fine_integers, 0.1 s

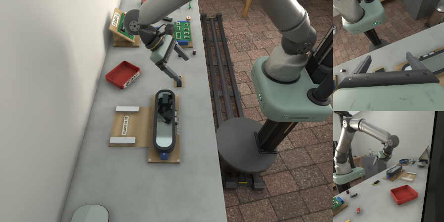R 486 121 156, -69 16 -70, 29 95 -8, 100. Camera 533 724 709, 1 -59 -81, -100 -2 0
48579,12086,15648,-3855,-23173,-583,10000

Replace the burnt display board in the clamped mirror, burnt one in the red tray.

50184,16416,14143,-7576,-22340,-2706,10000
